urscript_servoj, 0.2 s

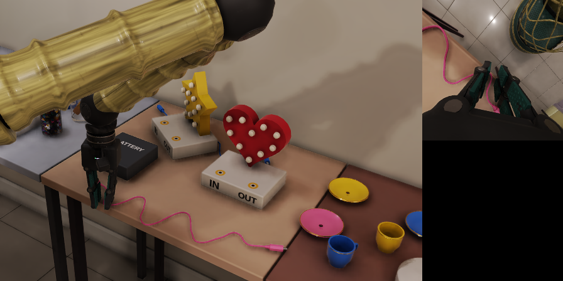R joints 117 43 33 127 -90 -52 53, 530 -234 23, -11 -4 -99, -32 95 0, 19. Torso joints 659. Camera -335 -832 819, 80 31 -52, 39 -92 5
servoj([2.0335, 0.7532, 0.5771, 2.2124, -1.5663, -0.9160, 0.9290])
rq_move(213)
set_torso([0.659])

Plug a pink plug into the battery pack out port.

servoj([2.0497, 0.7552, 0.5839, 2.2186, -1.5595, -0.9283, 0.8648])
rq_move(176)
